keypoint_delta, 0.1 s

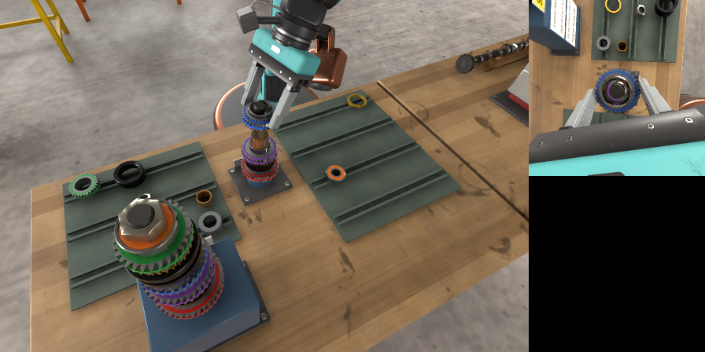R -1 347 389, -36 89 -30, -65 0 76, 67. Camera 559, 1 82 58, 100 -1 0

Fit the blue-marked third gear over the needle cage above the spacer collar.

R500534500494501506504501494
